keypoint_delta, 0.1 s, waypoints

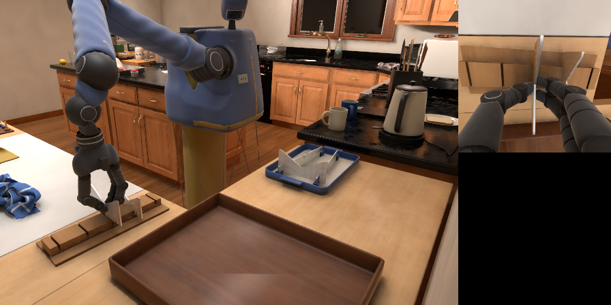R -322 463 752, 5 100 6, 67 -8 74, 0, tips 0 -11 176, 15 9 178, -15 9 178. Base. Camera 537, 0 38 92, 100 -1 0

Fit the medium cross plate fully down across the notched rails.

R499446500502499501502499501t500526485i500478489m500478489 B500501500
